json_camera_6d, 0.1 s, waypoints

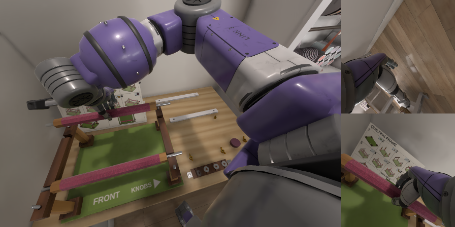R -227 -4 423, 0 64 77, -25 -74 62, 26, tips 15 24 124, 23 65 125, 6 65 125, -10 42 56. L -11 885 352, 92 31 25, 33 -94 -4, 96, tips 15 12 123, 21 -106 124, 4 -106 125, -13 -107 122. Base. Head -40 50. Camera 1324, 0 -65 -76
{"right": {"position": [-0.227, -0.004, 0.423], "rotation": [-0.967, 0.197, -0.161, -0.255, -0.741, 0.622], "gripper": 0.026, "thumb": [0.015, 0.024, 0.124], "index": [0.023, 0.065, 0.125], "middle": [0.006, 0.065, 0.125], "ring": [-0.010, 0.042, 0.056]}, "left": {"position": [-0.011, 0.885, 0.352], "rotation": [-0.226, -0.125, 0.966, 0.334, -0.942, -0.044], "gripper": 0.096, "thumb": [0.015, 0.012, 0.123], "index": [0.021, -0.106, 0.124], "middle": [0.004, -0.106, 0.125], "ring": [-0.013, -0.107, 0.122]}, "base": [0.000, 0.000, 0.000], "head": [-0.700, 0.868]}

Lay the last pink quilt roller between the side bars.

{"right": {"position": [-0.229, 0.035, 0.466], "rotation": [-0.964, 0.198, -0.177, -0.265, -0.740, 0.618], "gripper": 0.011, "thumb": [0.017, 0.049, 0.117], "index": [0.022, 0.052, 0.121], "middle": [0.006, 0.054, 0.121], "ring": [-0.010, 0.041, 0.057]}, "left": {"position": [-0.009, 0.884, 0.351], "rotation": [-0.225, -0.126, 0.966, 0.334, -0.941, -0.045], "gripper": 0.096, "thumb": [0.015, 0.012, 0.123], "index": [0.021, -0.106, 0.124], "middle": [0.004, -0.106, 0.125], "ring": [-0.013, -0.107, 0.122]}, "base": [0.000, 0.000, 0.000], "head": [-0.684, 0.867]}
